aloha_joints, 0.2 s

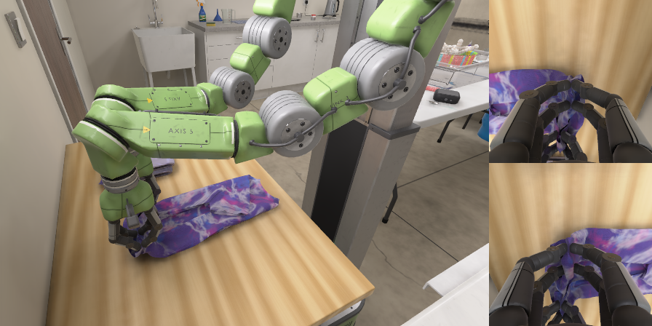R joints -18 15 23 64 135 126 -28, 541 -51 53, 0 0 -100, -100 -2 0, 0, tips 18 -9 144, 18 6 142, -18 9 143, -18 -8 143. L joints -15 12 38 48 41 -121 -122, 559 70 60, 0 0 -100, 100 2 0, 0, tips 18 8 144, 18 -7 143, -18 -7 143, -18 9 144. Torso joints 768. Base. Camera 525 508 518, -36 -74 -57, -90 43 1
[-0.262, 0.202, 0.661, 0.844, 0.721, -2.106, -2.137, 0.00, 0.018, 0.008, 0.144, 0.018, -0.007, 0.143, -0.018, -0.007, 0.143, -0.018, 0.009, 0.144, -0.308, 0.255, 0.399, 1.120, 2.362, 2.205, -0.489, 0.00, 0.018, -0.009, 0.144, 0.018, 0.006, 0.142, -0.018, 0.009, 0.143, -0.018, -0.008, 0.143, 0.768, 0.000, 0.000, 0.000]

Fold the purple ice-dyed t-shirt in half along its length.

[-0.267, 0.147, 0.733, 0.873, 0.766, -2.181, -2.086, 0.00, 0.018, -0.014, 0.132, 0.018, 0.023, 0.124, -0.018, 0.023, 0.125, -0.018, -0.022, 0.124, -0.312, 0.217, 0.446, 1.149, 2.317, 2.275, -0.530, 0.00, 0.018, 0.012, 0.132, 0.018, -0.020, 0.126, -0.018, -0.021, 0.125, -0.018, 0.021, 0.126, 0.768, 0.000, 0.000, 0.001]
